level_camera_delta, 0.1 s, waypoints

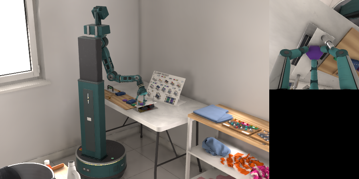R 69 1214 3183, 0 100 0, -56 0 83, 42, tips 0 -28 152, 26 15 152, -26 15 152. Base. Camera 1288, 0 32 95, 100 0 0

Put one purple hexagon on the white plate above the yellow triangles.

R500500500500500500498t500499500i501500500m499500500 B500500500
